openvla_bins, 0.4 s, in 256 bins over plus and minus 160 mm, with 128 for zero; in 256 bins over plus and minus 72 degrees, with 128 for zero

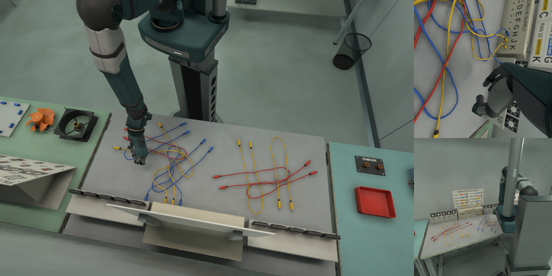R -323 82 936, -60 47 65, 50 85 -15, 14, tips 17 26 107, 17 68 108, 6 43 74. Base. Camera 943, -1 -44 -90

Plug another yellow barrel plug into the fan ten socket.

68 99 165 115 148 154 39 128 128 128 128 128 128 128 128 128 128 128 128
